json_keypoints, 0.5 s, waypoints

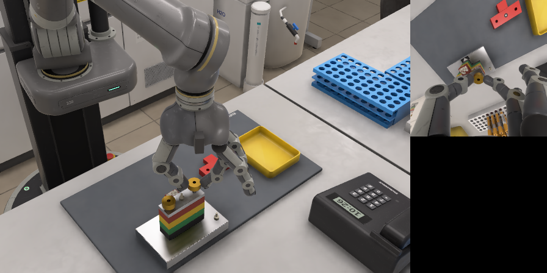R 698 27 138, 0 0 -100, 41 91 0, 19, tips 0 -22 175, 30 95 176, 0 20 177, -30 95 176. Base. Camera 1232 -297 769, -64 41 -65, 53 85 2
{"arm": {"points": [698.5, 27.4, 257.9, 690.4, 9.5, 137.9, 706.4, 44.8, 137.8], "thumb": [0.0, -22.4, 174.7], "index": [30.3, 94.8, 176.0], "middle": [0.0, 19.7, 176.9], "ring": [-30.3, 95.1, 176.3]}, "base": [0.0, 0.0, 0.000]}

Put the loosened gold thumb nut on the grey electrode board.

{"arm": {"points": [693.5, 23.5, 292.9, 687.4, 13.9, 172.8, 700.3, 34.3, 172.9], "thumb": [0.0, -11.9, 170.9], "index": [30.3, 94.0, 176.3], "middle": [0.0, 1.2, 170.0], "ring": [-30.3, 94.6, 176.5]}, "base": [0.1, 0.0, 0.000]}
